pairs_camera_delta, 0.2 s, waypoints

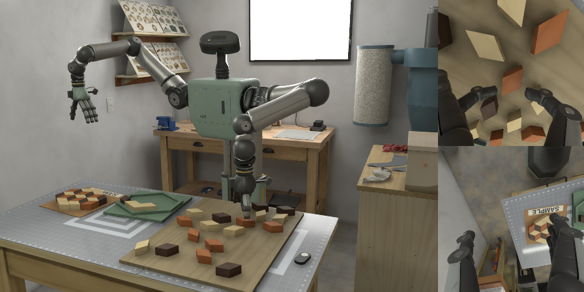R -640 -131 1866, 2 97 24, 81 12 -57, 126, tips 0 -75 145, 23 74 147, 0 74 147, -23 74 147. L 89 236 1381, 2 97 23, 7 23 -97, 43, tips 0 31 129, 23 -102 129, 0 -29 131, -23 -103 129. Base. Camera 1570, -2 -97 -23

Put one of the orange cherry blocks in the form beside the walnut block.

R: position x=+0 y=+0 z=+0 | L: position x=+1 y=+18 z=+3 grip=-1 thumb thumb_x=+0 thumb_y=-2 thumb_z=+0 index index_x=+0 index_y=+0 index_z=+0 middle middle_x=+0 middle_y=+1 middle_z=+0 ring ring_x=+0 ring_y=+0 ring_z=+0 | base forward=+0 left=+0 turn_left=+0.0
